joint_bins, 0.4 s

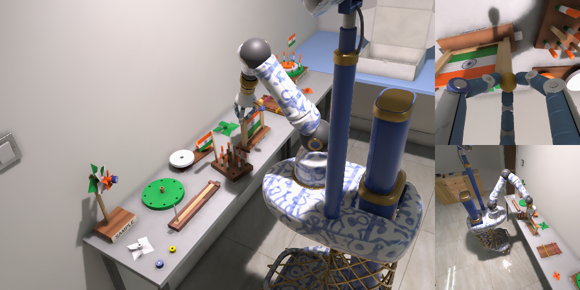R joints -18 32 -57 117 -126 -41 61, 473 -196 168, 25 -4 -97, 66 74 14, 21, tips 0 -18 145, 17 11 146, -15 9 145. Torso joints 524. Base. Camera -331 1031 1106, 50 -64 -59, -83 -55 -11

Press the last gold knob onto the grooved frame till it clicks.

111 115 107 126 107 116 145 62 128 121 129 134 131 128 122 131 129 128 128 128 128
